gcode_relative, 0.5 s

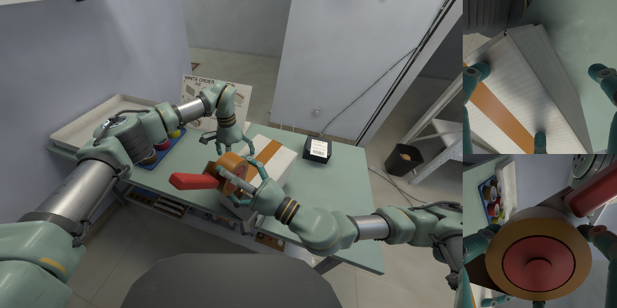R 405 2 325, 63 77 0, 31 -26 91, 99, tips 0 -58 146, 49 29 147, -50 27 147. L 566 -11 210, -12 -16 -98, 62 76 -20, 130, tips 0 73 147, 64 -36 147, -63 -36 147. Base. Head 0 46. Camera 105 -1 710, 69 0 -72, 0 -100 0

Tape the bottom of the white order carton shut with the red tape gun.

T1 G91 G1 X-21.1 Y16.7 Z-25.3 A-9.7 B-11.4 C0.9 S84.4
T1 M100 (index) 1.0 0.6 0.9
T1 M100 (middle) 1.0 0.9 0.0
T2 G91 G1 X-0.1 Y0.3 Z-0.1 A0.0 B0.0 C0.0 S115.2
T2 M100 (index) -1.9 0.5 -0.5
T2 M100 (middle) 0.2 -0.2 -1.0
